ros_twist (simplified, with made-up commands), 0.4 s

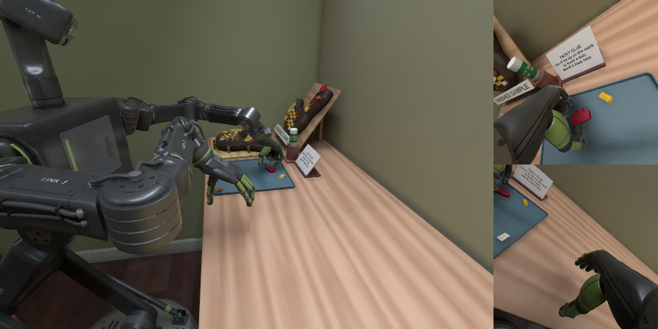R 401 70 87, -1 0 -100, 98 20 -1, 88, tips 15 -5 124, 21 98 125, 4 98 126, -12 99 122, -28 99 105. L 495 429 20, -11 -6 -99, -81 -57 12, 22, tips 16 -22 107, 17 -73 108, 6 -44 75, -10 -40 66, -22 -39 60. Base. Camera 538 -524 461, -13 90 -41, 99 13 -4

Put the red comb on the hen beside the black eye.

right_twist: {linear: {x: 0.000, y: 0.000, z: 0.000}, angular: {x: 0.00, y: 0.00, z: 0.00}}
right_gripper: {position: 0.088}
right_thumb: {thumb_x: 0.000, thumb_y: 0.000, thumb_z: 0.000}
right_index: {index_x: 0.000, index_y: 0.000, index_z: 0.000}
right_middle: {middle_x: 0.000, middle_y: 0.000, middle_z: 0.000}
right_ring: {ring_x: 0.000, ring_y: 0.000, ring_z: 0.000}
right_little: {little_x: 0.000, little_y: 0.000, little_z: 0.000}
left_twist: {linear: {x: 0.000, y: -0.001, z: -0.048}, angular: {x: -0.02, y: -0.01, z: -0.01}}
left_gripper: {position: 0.022}
left_thumb: {thumb_x: 0.000, thumb_y: 0.000, thumb_z: 0.000}
left_index: {index_x: 0.000, index_y: 0.000, index_z: 0.000}
left_middle: {middle_x: 0.000, middle_y: 0.000, middle_z: 0.000}
left_ring: {ring_x: 0.000, ring_y: 0.000, ring_z: 0.000}
left_little: {little_x: 0.000, little_y: 0.000, little_z: 0.000}
cmd_vel: {linear: {x: 0.000, y: 0.000}, angular: {z: 0.000}}
